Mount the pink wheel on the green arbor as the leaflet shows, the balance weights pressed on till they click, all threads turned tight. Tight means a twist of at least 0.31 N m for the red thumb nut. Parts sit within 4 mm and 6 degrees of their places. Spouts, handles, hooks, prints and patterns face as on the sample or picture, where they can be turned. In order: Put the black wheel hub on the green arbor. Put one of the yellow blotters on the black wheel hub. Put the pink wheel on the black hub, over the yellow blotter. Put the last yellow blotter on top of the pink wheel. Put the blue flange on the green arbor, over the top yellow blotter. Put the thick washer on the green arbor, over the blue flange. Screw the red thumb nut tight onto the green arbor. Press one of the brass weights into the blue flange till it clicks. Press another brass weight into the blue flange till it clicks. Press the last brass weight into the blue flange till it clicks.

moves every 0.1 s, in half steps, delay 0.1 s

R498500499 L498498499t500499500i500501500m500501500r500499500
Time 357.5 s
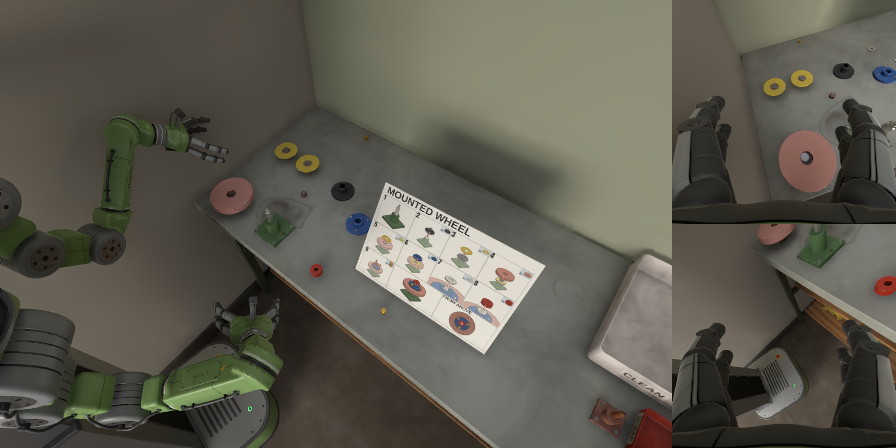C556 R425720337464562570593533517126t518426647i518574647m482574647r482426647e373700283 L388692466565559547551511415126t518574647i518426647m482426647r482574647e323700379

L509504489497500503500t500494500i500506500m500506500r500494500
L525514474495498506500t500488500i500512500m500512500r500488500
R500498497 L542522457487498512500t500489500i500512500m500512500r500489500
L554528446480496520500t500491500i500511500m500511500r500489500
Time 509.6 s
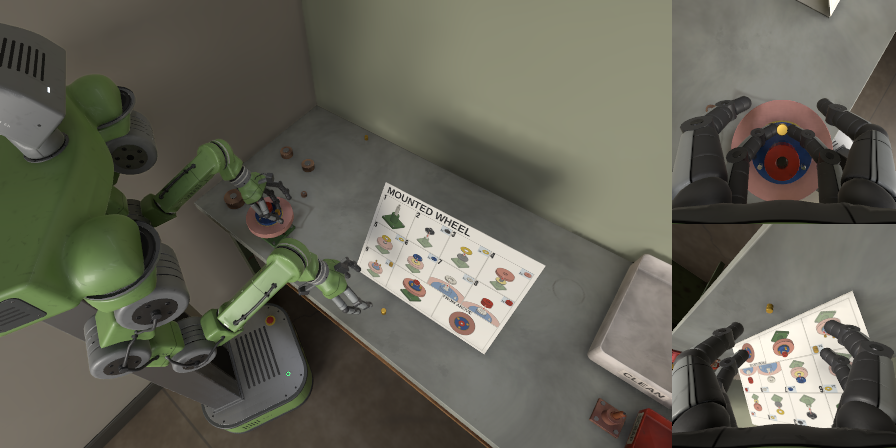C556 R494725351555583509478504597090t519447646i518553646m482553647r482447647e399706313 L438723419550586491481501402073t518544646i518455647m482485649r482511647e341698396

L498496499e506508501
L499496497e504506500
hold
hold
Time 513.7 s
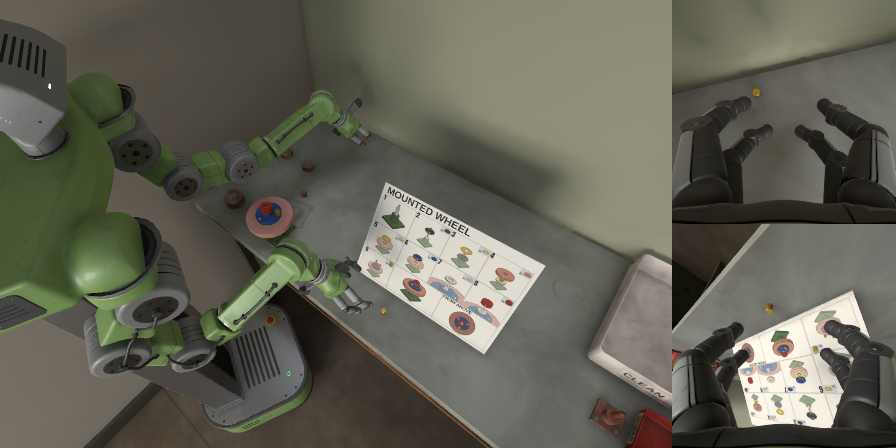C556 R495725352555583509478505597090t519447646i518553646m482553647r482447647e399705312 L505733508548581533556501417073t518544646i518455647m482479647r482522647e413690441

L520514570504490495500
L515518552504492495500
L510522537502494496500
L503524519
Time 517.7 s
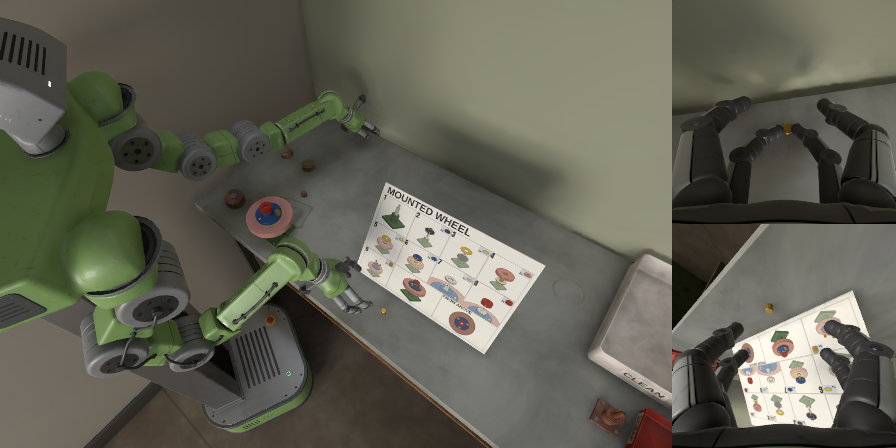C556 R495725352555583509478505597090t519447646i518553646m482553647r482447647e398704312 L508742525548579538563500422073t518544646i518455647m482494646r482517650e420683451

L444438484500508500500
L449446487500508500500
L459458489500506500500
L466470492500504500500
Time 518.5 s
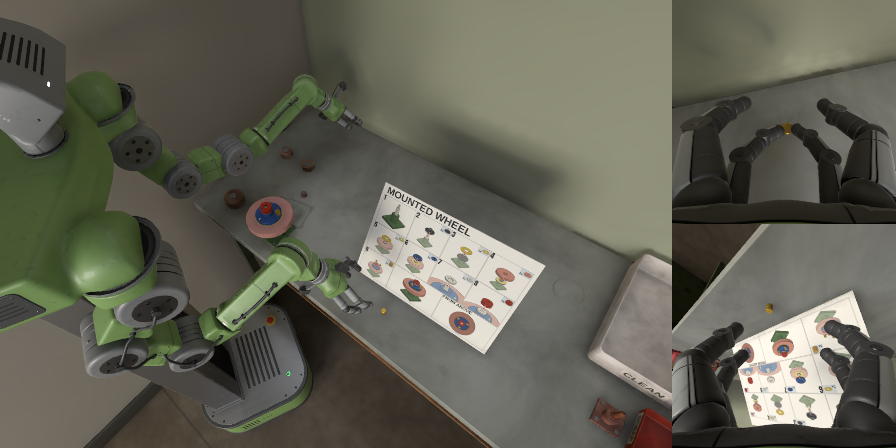C556 R495725352555583509478505597090t519447646i518553646m482553647r482447647e398704312 L493726521551579535557500418073t518544646i518455647m482494646r482517650e407690445

hold
hold
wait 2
B499496502
B497489506
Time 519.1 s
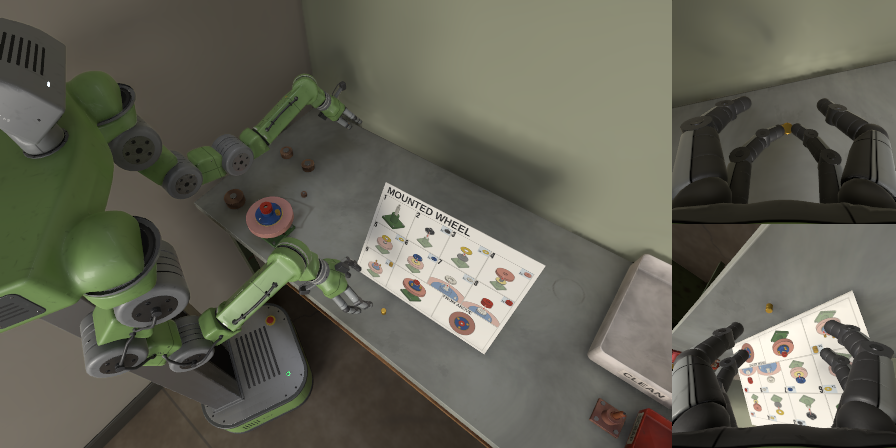C556 R495725352555583509478505597090t519447646i518553646m482553647r482447647e398704312 L493726521551579535557500418073t518544646i518455647m482494646r482517650e407689445

B495480511
B493471515
B491463519
B490456523
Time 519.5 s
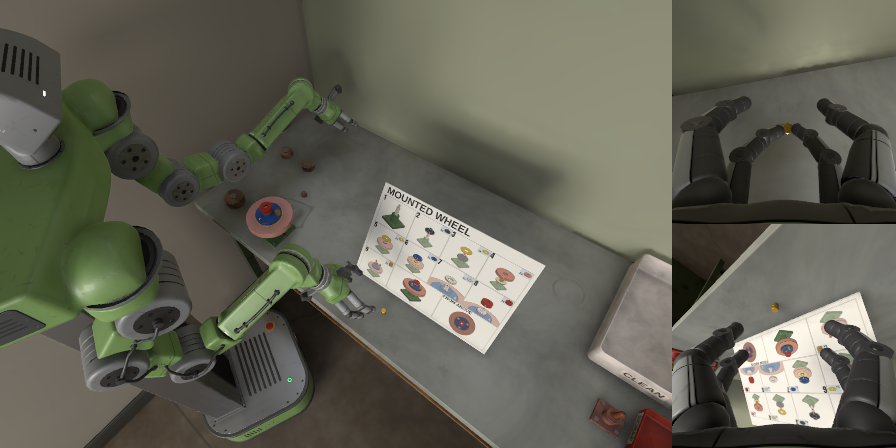C556 R496725347555583510474505596090t519447646i518553646m482553647r482447647e400704305 L488726516549579536560499420073t518544646i518455647m482494646r482517650e405689439

B489450527
B488445530
B487440532
B487436534
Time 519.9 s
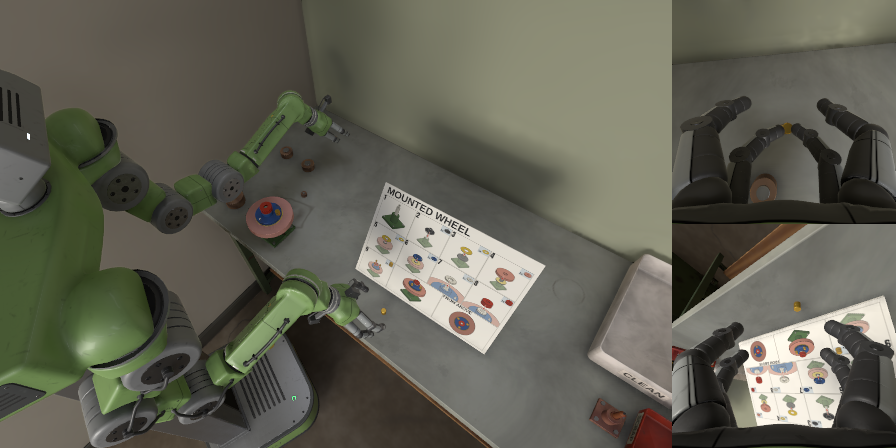C556 R501725335554583515466505594090t519447646i518553646m482553647r482447647e408704287 L479726502546579540566500425073t518544646i518455647m482494646r482517650e403689420

B486433535
B485432536
B485431537
B486431537
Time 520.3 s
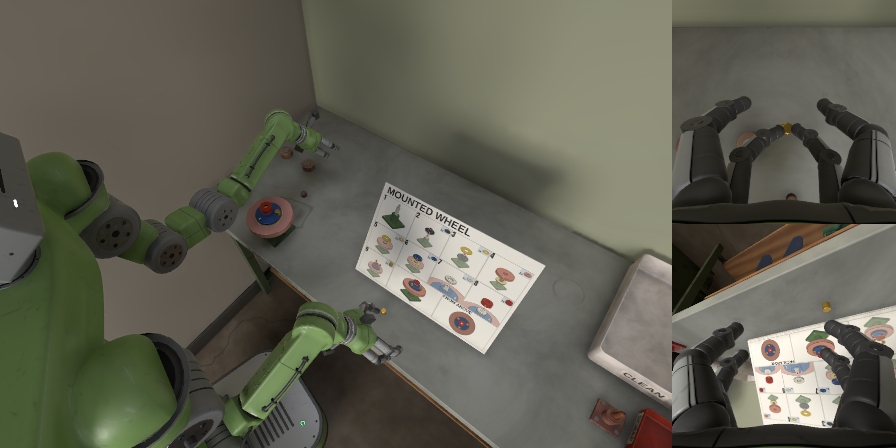C556 R509725320552583521456505590090t519447646i518553646m482553647r482447647e422704263 L469726484542579545574500433073t518544646i518455647m482494646r482517650e402689395

B486432536
B486435535
B487438533
B488443530
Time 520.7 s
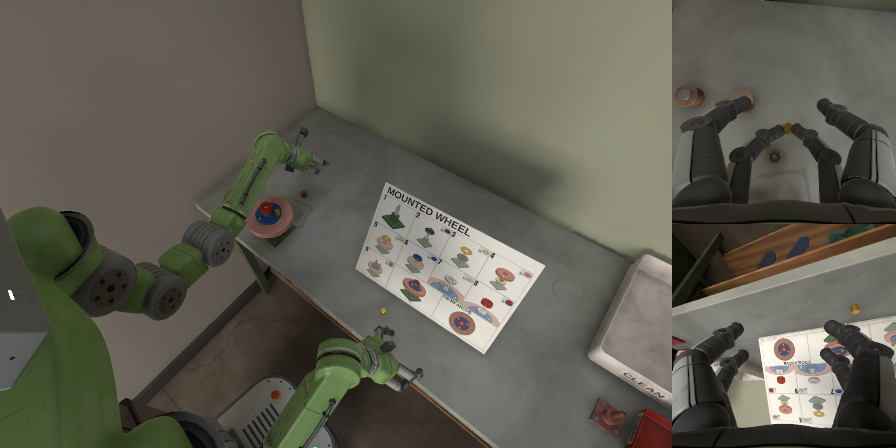C556 R518725306549583526447504585090t519447646i518553646m482553647r482447647e438704240 L461726465536579549581500441073t518544646i518455647m482494646r482517650e404689369

B488448528
B489454525
B491461521
B493469516
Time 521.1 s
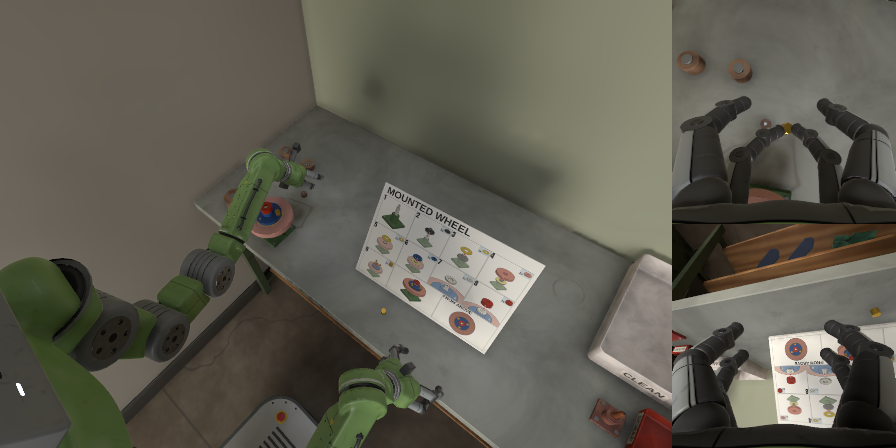C556 R526725296547583530440504580090t519447646i518553646m482553647r482447647e452704223 L457726450532579552585500448073t518544646i518455647m482494646r482517650e408689349

B495476513
B496484509
hold
hold
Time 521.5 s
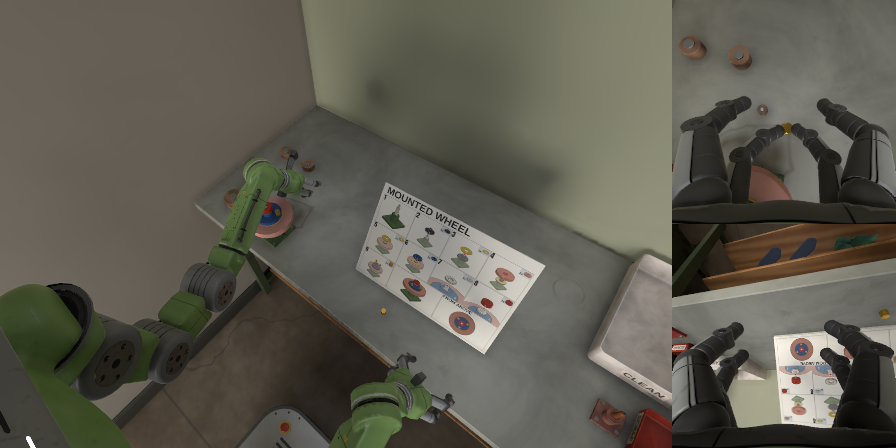C556 R530725293546583532438504578090t519447646i518553646m482553647r482447647e460704216 L455726444530579553587500451073t518544646i518455647m482494646r482517650e410689340

hold
hold
hold
hold
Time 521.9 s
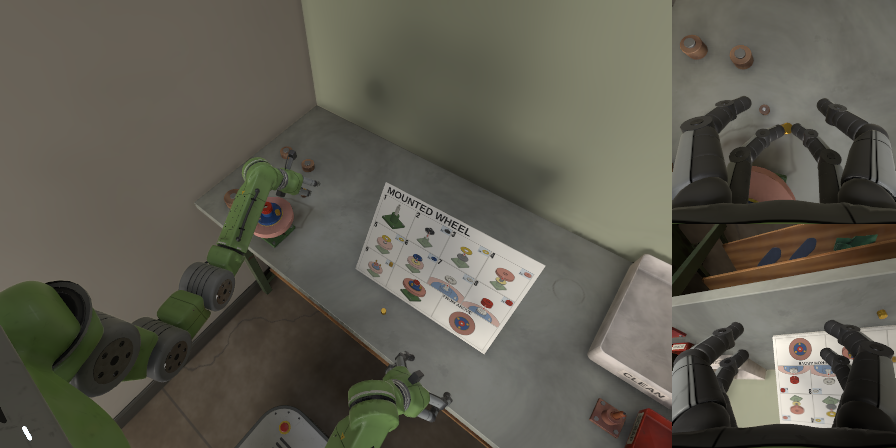C556 R529725294546583532438505578090t519447646i518553646m482553647r482447647e460704216 L454726445531579553587499451073t518544646i518455647m482494646r482517650e410689340

L496474490
L486454483500502500500
L461446465500506500500
L438446448500510500500
